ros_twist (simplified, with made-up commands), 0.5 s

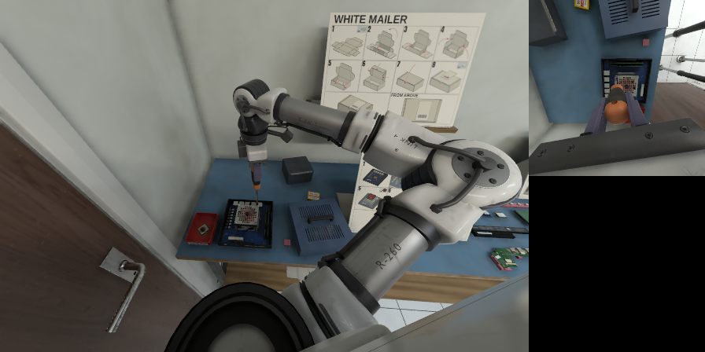R 628 -109 245, 0 -1 -100, -99 11 0, 31. Base. Head -16 45. Camera 248 -23 620, 68 -20 -71, -28 -96 0

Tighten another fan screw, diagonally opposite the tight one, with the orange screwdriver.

twist: {linear: {x: 0.004, y: 0.000, z: 0.000}, angular: {x: 0.00, y: 0.01, z: 2.18}}
gripper: {position: 0.021}
cmd_vel: {linear: {x: 0.000, y: 0.000}, angular: {z: 0.000}}
head: {pan: 0.00, tilt: 0.00}
